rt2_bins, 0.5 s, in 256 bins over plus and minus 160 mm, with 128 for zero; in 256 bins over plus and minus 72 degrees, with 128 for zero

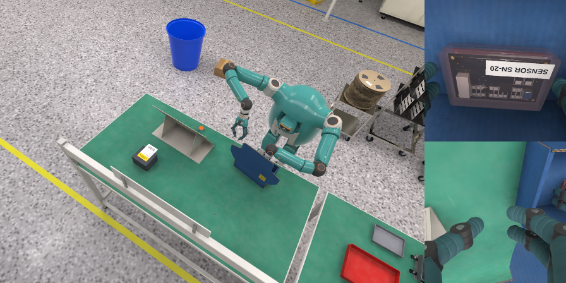R 442 -203 150, 33 17 -93, -6 99 16, 24, tips 0 -21 145, 12 20 147, -12 20 146. L 508 32 33, 20 -3 -98, 2 100 -3, 119, tips 0 69 145, 12 -68 147, -12 -68 147. Base. Camera 1404 208 1464, -50 -31 -81, -64 76 10

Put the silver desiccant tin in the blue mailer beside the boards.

0 138 36 107 124 140 113 112 128 109 128 128 147 128 128 147 128 120 161 199 126 126 128 12 128 128 128 128 128 128 128 128 128 128 128 128
